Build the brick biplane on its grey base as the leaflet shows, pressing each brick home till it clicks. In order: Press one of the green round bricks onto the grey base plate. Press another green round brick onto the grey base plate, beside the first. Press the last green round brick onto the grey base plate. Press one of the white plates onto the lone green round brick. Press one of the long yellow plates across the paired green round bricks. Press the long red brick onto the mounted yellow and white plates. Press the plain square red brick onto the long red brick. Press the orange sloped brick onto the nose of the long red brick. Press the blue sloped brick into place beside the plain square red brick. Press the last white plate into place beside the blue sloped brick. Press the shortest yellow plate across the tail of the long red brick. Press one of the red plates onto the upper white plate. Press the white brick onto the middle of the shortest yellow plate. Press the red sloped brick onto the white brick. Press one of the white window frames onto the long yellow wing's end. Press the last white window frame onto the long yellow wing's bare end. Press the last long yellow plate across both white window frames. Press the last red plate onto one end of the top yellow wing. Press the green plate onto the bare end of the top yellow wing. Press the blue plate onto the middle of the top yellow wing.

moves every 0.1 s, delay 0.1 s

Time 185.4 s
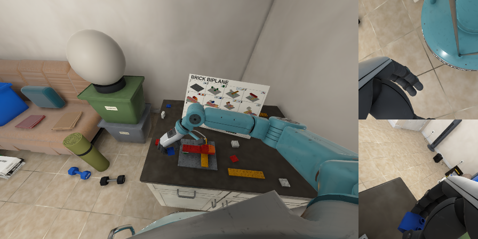C547 R491622316500600500401500486026t514526624i520566625m504567625e585576305 L439734185511572432521431430052t515487624i521420625m504420625e440611196 E486547

R512500504500519500500
R513500504500520500500
R513500503500520500500
R512500503500519500500
R512500504500519500500t505531489
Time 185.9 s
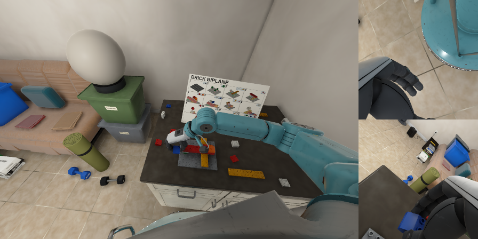C547 R498622318500600500402500521026t514526624i520566625m504567625e592577300 L439734186511572432521431430052t515487624i521420625m504420625e440611196 E486547

R512500503500519500500
R513500503500519500500
R513500503500519500500
R513500504500520500500
R512500503500520500500
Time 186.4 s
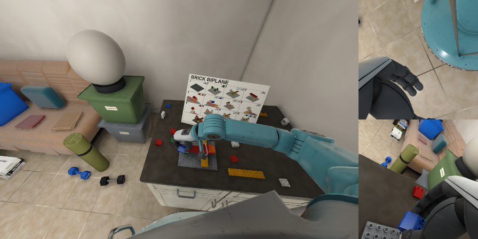C547 R504622320500600500414500550026t516526624i520566625m504566625e596579296 L439734186511572432521431430052t515487624i521420625m504420625e440611196 E486547

R512500503500519500500
R512500504500519500500
R512500503500519500500
R512500503500519500500t503530489m500490496
R512500503500519500500
